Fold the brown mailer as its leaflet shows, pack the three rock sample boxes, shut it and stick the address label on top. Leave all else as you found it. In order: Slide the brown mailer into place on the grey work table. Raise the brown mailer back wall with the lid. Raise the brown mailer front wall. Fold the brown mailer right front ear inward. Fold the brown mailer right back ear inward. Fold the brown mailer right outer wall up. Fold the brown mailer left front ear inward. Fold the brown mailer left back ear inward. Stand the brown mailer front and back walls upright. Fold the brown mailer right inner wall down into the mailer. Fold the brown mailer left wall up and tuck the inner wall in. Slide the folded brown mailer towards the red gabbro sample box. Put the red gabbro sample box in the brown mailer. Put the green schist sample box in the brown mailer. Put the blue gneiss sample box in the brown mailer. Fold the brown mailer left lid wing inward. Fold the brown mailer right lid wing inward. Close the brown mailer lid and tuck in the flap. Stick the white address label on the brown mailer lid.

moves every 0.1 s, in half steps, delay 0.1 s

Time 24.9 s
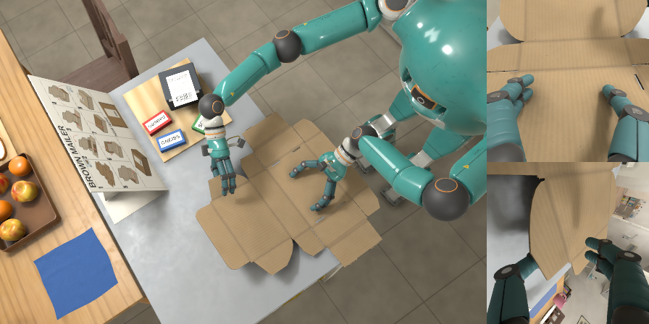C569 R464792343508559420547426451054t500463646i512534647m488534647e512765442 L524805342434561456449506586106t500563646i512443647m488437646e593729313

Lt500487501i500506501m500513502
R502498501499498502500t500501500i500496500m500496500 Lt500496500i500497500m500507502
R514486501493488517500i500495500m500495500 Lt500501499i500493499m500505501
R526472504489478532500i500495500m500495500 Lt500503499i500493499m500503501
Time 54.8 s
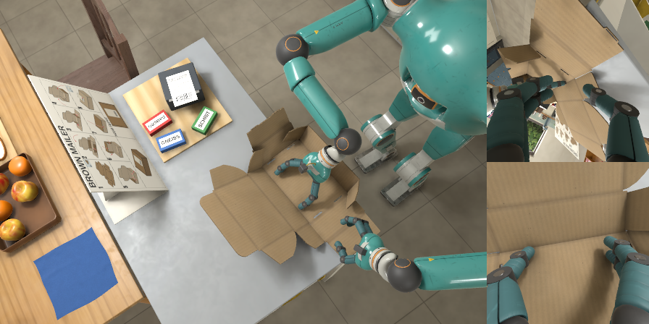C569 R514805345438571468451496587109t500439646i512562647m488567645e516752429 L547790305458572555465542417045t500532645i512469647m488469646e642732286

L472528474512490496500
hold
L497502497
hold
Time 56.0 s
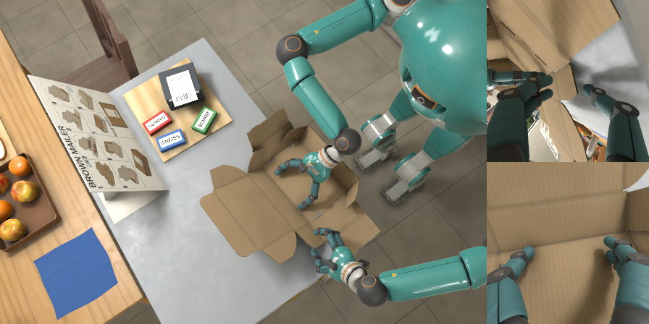C569 R514805345438571468451496587109t500439646i512562647m488567645e516752429 L531801303455568558471551419045t500532645i512469647m488469646e625741289

L504490521478524513500
L514486514473528513500
L516486513471532512500i500501500
L514484514470534512500t500496500i500503500m500503500
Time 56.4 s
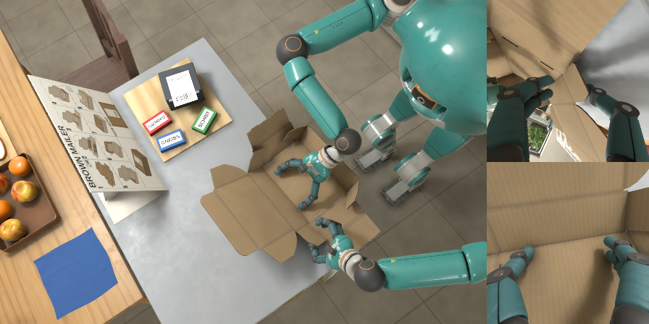C569 R514805345438571468451496587109t500439646i512562647m488567645e516752429 L532799308459573554453534418046t500532645i512469647m488469646e626738289

L510484517470534512500t500492499i500506499m500505499
L504484521472534510500t500491498i500506499m500506499
L499486525474532507500t500501500i500498500m500499500
L490488535479526504500t500504501e481470514
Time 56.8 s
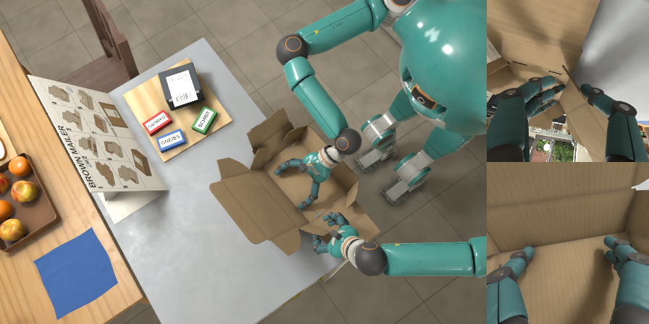C569 R514805345438571468451496587109t500439646i512562647m488567645e516752429 L534795311465581546431511428036t500527645i512474646m488473646e627732289

L483490543483520504500t500506501m500497501e474474516
L473494547488514504500t500504501
L468500543495508502500
L492502503500502500500
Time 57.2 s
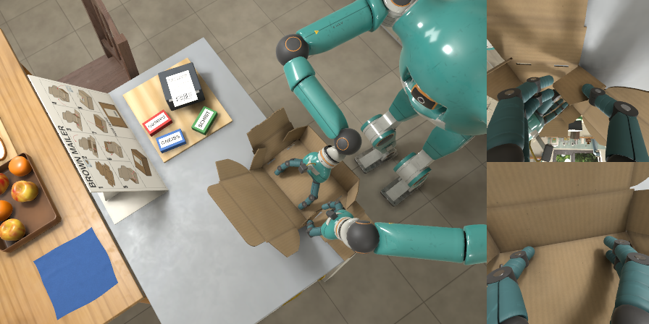C569 R514805345438571468451496587109t500439646i512562647m488568645e516752429 L531793320469586540421499439044t500531646i512471646m488471646e622728292

L519500462505494498500
L532496448510490497500
L526490457512488498500t500499500
L526484467513490501500
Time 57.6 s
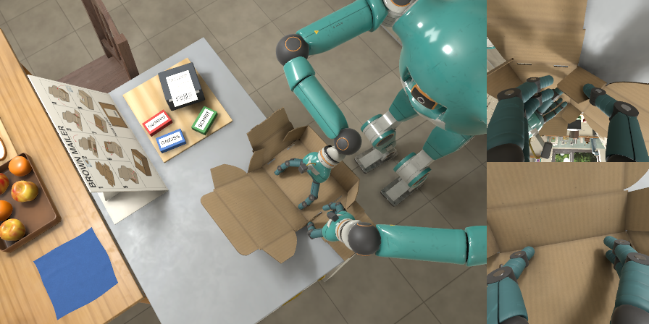C569 R514805345438571468451496587109t500439646i512562647m488567645e516752429 L534792317468585541422501437045t500532646i512470646m488470647e625728291

L529476477515494506500t500495499i500504500m500504500
L539478483516502513500t500494499m500505500
L550490483519508518500t500494500i500504500m500505500
L560506479524512527500t500495500i500504500m500505500
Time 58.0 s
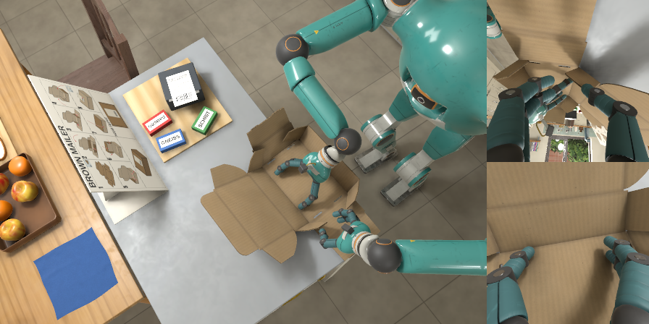C569 R514805345438571468451496587109t500439646i512562647m488567645e516752429 L541787312462579549425504434038t500528645i512473646m488473647e636729288

L563518478527514530500t500496500i500504500m500505500
L541514484520510521500t500496500i500504500
L511506494t500498500i500501500m500501500
Lt500493498i500504499m500505499
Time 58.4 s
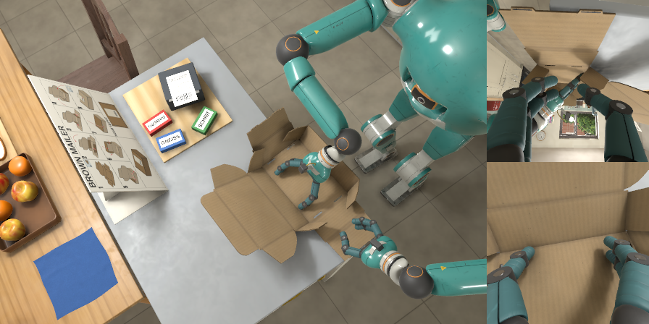C569 R514805345438571468451496587109t500439646i512562647m488568645e516752429 L553788308454562564419500441028t500523645i512477646m488479647e651736285

Lt500499500i500501500m500501500
Lt500496499i500503499m500504499
Lt500503501i500500501m500498500
L497504497
Lm500498501
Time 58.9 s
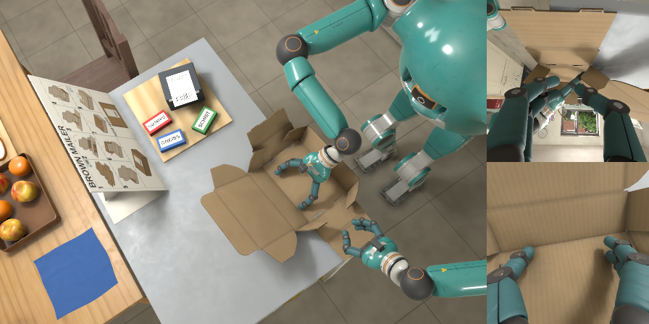C569 R514805345438571468451496587109t500439646i512562647m488567645e516752429 L553788308454561564419500442021t500519645i512480646m488482646e651736284

hold
hold
Lt500508500i500492500m500492500
Lt500517500i500484500m500483500
Lt500524500i500476500m500476500
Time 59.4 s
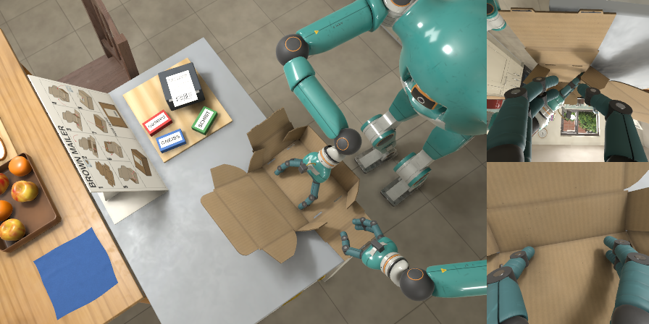C569 R514805345438571468451496587109t500439646i512562647m488567645e516752429 L553788308454561564419500442033t500526645i512476647m488476647e651736284

Lt500526500i500473500m500473500
Lt500528500i500472500m500472500
Lt500528499i500475499m500475499
Lt500524498i500477497m500477497
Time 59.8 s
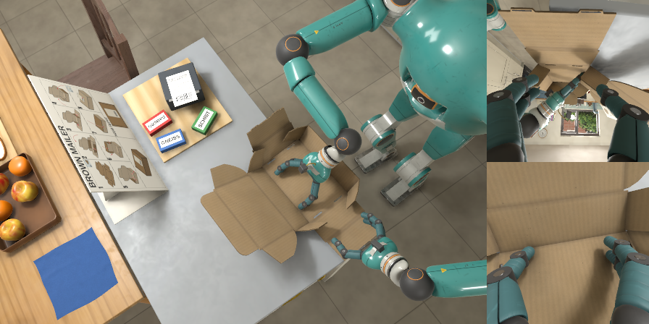C569 R514805345438571468451496587109t500439646i512562647m488567645e516752429 L553788308454561564419500442098t500558646i512444648m488443648e651736284

Lt500524492i500473490m500473490
Lt500524487i500471486m500471486
Lt500524483i500473484m500473484
Li500482489m500482489
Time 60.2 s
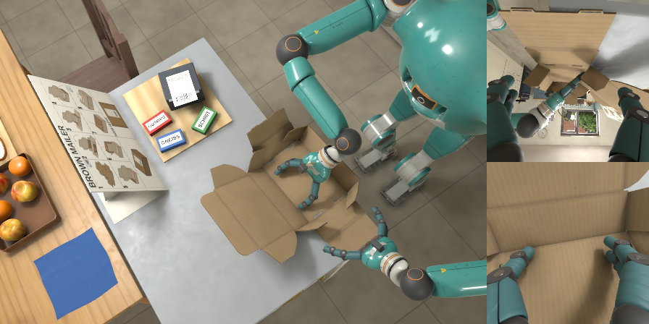C569 R514805345438571468451496587109t500439646i512562647m488567645e516752429 L553788308454561564419500442126t500589637i512411637m488411637e651736284

Lt500510491
Lt500504496
L493510501501504498500
L475530509502512494500
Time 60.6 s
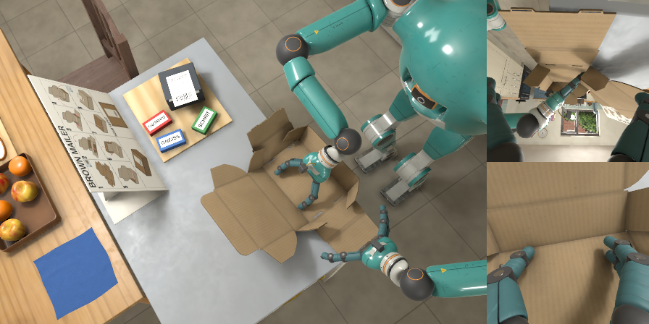C569 R514805345438571468451496587109t500439646i512562647m488567645e516752429 L553788308454561564419500442126t500602626i512398629m488398629e651736284

L458548518505520493500e421524503
L454554523506522491500
L457548526504520491500
L462542530503516493500
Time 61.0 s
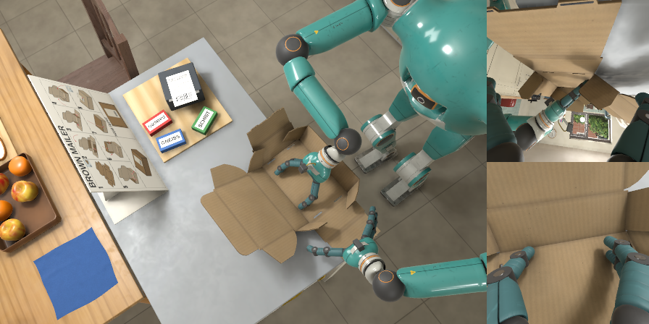C569 R514805345438571468451496587109t500439646i512562647m488567645e516752429 L545798313468561572411507454126t500602626i512398629m488398629e636741286

L468532532501510496500
L475522535500506500500
L483514536499502504500
L496510537498500510500
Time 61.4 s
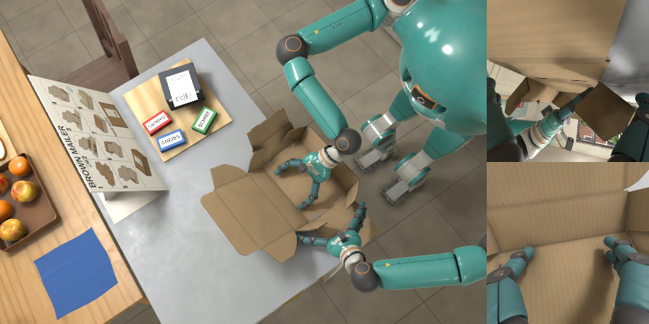C569 R514805345438571468451496587109t500439646i512562647m488567645e516752429 L539804321474561575408508461126t500602626i512398629m488398629e625747289

L506508533497496514500
L513508531495494517500
L516506530496492522500
L512506529496488520500
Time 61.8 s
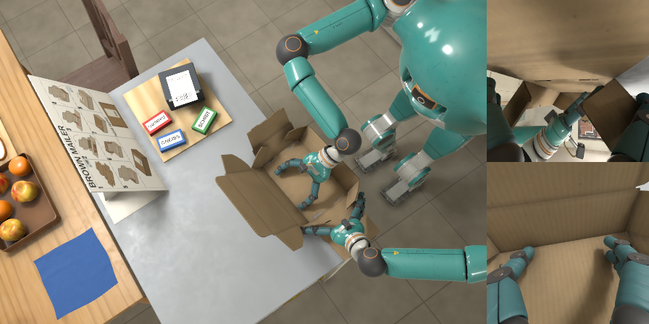C569 R514805345438571468451496587109t500439646i512562647m488568645e516752429 L541805328464560571409496458126t500603625i512398629m488398629e631746287

L507504526497484514500t500499501
L501504524499482508500
L496502520502482505500i500507504m500507504
L494498510504490501500i500513508m500513508
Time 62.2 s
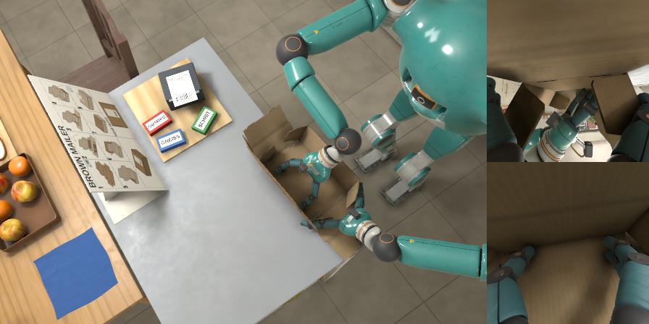C569 R514805345438571468450496587109t500439646i512562647m488568645e516752429 L542805333449557564417487446126t500603625i512398629m488398629e639745285

L495496502505500498500i500512507
L494496498505502498500i500511507m500511507
L493494497505502498500m500496498
L493494497506502496500i500505504
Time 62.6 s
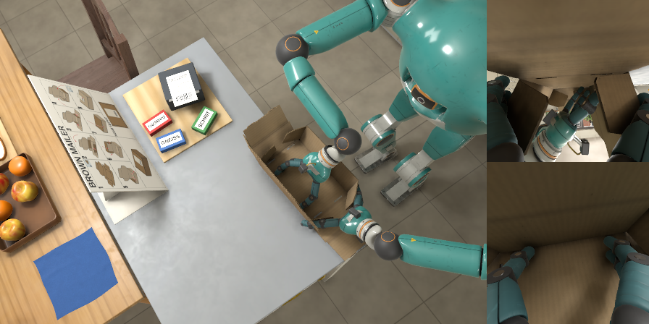C569 R514805345438571468450496587109t500439646i512562647m488568645e516752429 L541805333448555565418490443126t500603625i512412638m488410636e640746285

L493494497506500496500t500499500i500505503m500495496
L493494497507500499500t500498501i500501500m500499499
L491494496507502499500t500492506i500507503m500508505
L491492494505502498500t500486510i500514505m500516509
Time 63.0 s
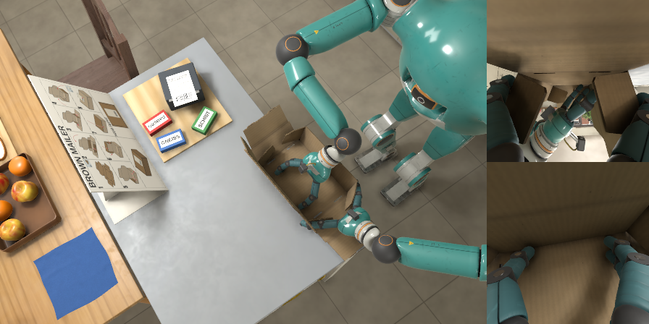C569 R514805345438571468450496587109t500439646i512562647m488568645e516752429 L540803333449553568418494443126t500602626i512416640m488404633e639746285

R503522503t500502500i500497500m500492502 L493492495505500498500t500482512i500519507m500518510
R506494507506498496500t500510501i500491501m500485503 L494496498503500497500m500512506
R510472506505496498500t500520502i500483502m500478504 Lt500485509i500523508m500509504
R505470504t500524500i500481501m500478502 Lt500487507i500524508m500507502
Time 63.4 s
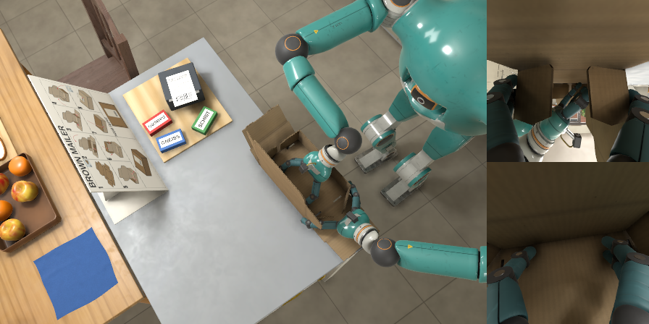C569 R515804346439573469449494586096t500444646i512557648m488559647e515751429 L540802332450551570418497443126t500589634i512423643m488420642e639747285

R504486501500498500500t500516499 Lt500485509i500524508m500513505
Rt500485498i500511498m500510498 L500502500t500484510i500523507m500513506
R500500500t500479499 Lt500489507i500517505m500505503
Lt500493505i500514504m500501501
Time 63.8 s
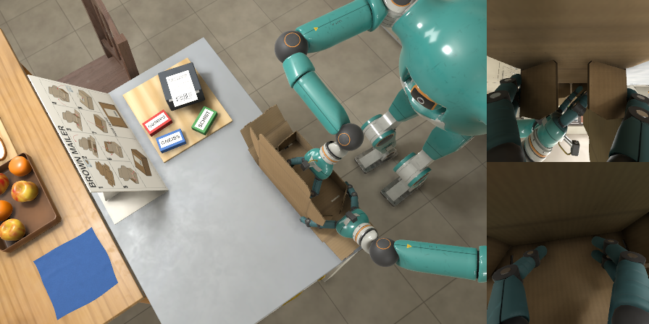C569 R516801346439573468448494585079t500453647i512549648m488549648e515749430 L539802332450551570418497443126t500589636i512426646m488427645e639747285

Lt500494504i500512504m500499500
Rm500502500 L500500500500500500500t500494503i500509503m500498499
Lt500495503i500508502m500497499
Li500507502m500496499
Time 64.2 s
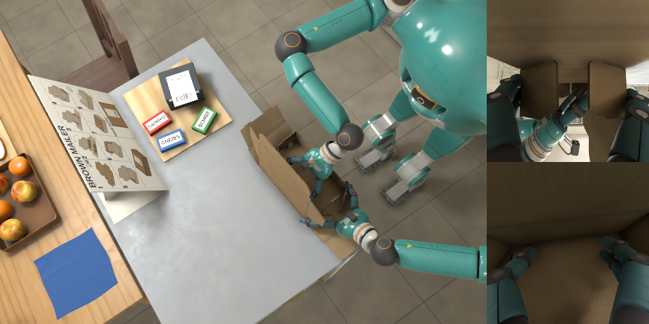C569 R516801346439573468448494585099t500441646i512558647m488558646e515749430 L539802332450551569418496443126t500590636i512425646m488424644e639747285

R506482500500498500500t500511500i500492500m500492500 Lt500496502i500506502m500495498
R517448505502496501500t500513500i500488500m500488500 L502502501501502498500
R529420509504494501500i500488500m500488500 Lt500495503i500510504m500500499
R531408514504494501500t500505500i500488500m500488500 Lt500493505i500513505m500504502
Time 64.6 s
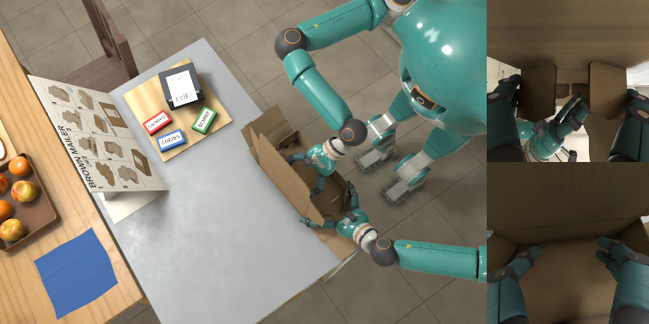C569 R518793347440573467446493584081t500451646i512549647m488550647e515746430 L540802332450552570417497444126t500591635i512424645m488420643e639747285

R523412524504494501500t500503500i500488500m500488500 L502502501t500490506i500518505m500508503
R505422536504496501500t500503500i500488500m500488500 Lt500487507i500521505m500510504
R479434552t500506500i500495500m500495500 Lt500488506i500519505m500507503
R454444566503498499500t500508500i500496500m500495500 Lt500489507i500515504m500503502
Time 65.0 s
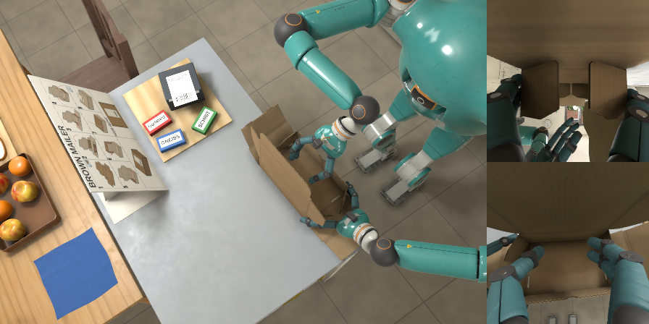C569 R521775353440573467443491582064t500455646i512536647m488536647e515735433 L540802332450552570417497444126t500591635i512427646m488427645e639747285

R439454572501500498500t500502500i500499500m500499500 L499500502t500491506i500512503m500499501
R434464575498502495500t500505499i500493499m500494499 Lt500492506i500510503m500498500
R438474570496506488500t500502500i500498500m500498500e490488600 Lt500492504i500509502m500498499
R446482560494510478500t500505500m500499500 Lt500493504i500508502m500498499
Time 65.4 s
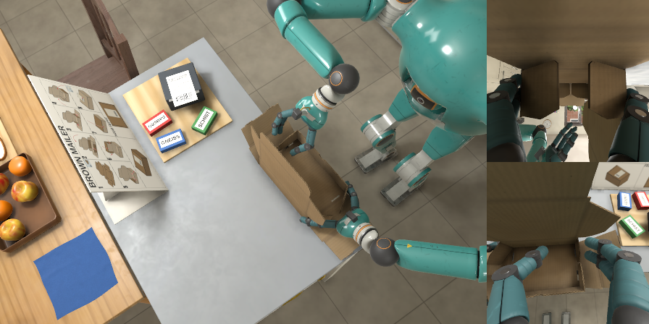C569 R508765369442574467444493582053t500462645i512532646m488533646e511731453 L540802332450552570418497444126t500591636i512426646m488424645e639747285

R457488548488516470500t500506500i500497500m500497500 Li500508502
R465496538483520461500t500502500i500501500m500501500 Li500508503m500498499
R471502534481522456500t500501500 Lt500495503i500507502
R472506532482522454500
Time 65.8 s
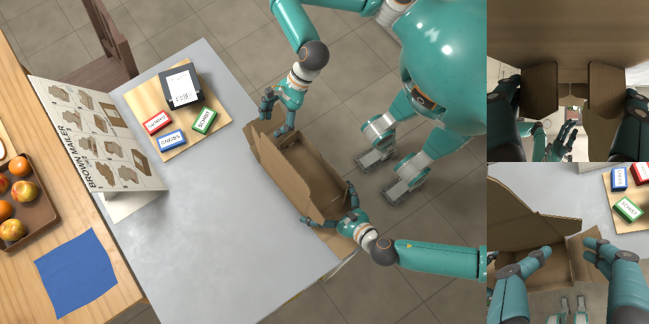C569 R500763379458584465455515588048t500466645i512531646m488532646e510731470 L540802332450552570417497444126t500590636i512425645m488422644e639747285

R473506530482522454500 Lm500499499
R475506531481524451500
R475506531481524451500 Li500507503
R473508530482522454500 Li500508503
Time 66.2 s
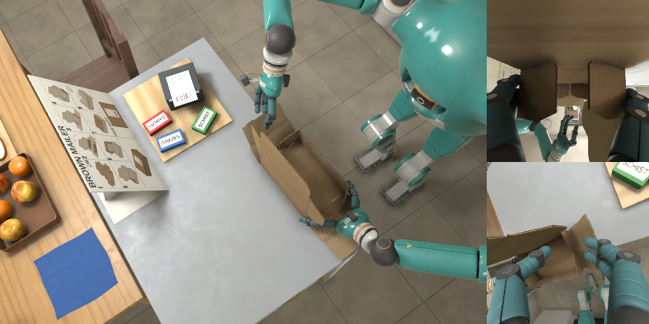C569 R495765386483589457482540590050t500466645i512533646m488533646e511734481 L540802332450552570417497444126t500591636i512424644m488421643e639747285

R473508530482522454500 Lt500494504i500510504m500501501
R475508531480522453500 Lt500493504i500511504m500502501
R475508531480522453500 Li500512504
R474508533482522454500 Li500511503m500503501
